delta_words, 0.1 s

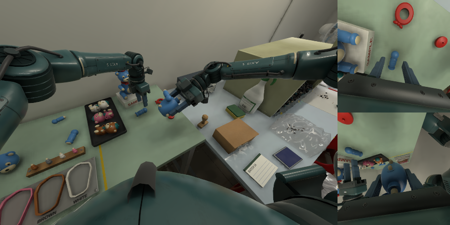R 1 294 324, -79 50 -35, 41 1 -91, 62. L -139 380 459, 0 100 0, 69 0 -73, 47. Base. Camera 451, 0 71 71, 100 0 0

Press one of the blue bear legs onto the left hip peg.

R right 0 close 10 L right 1 down 2 tipaway 0 B500500500
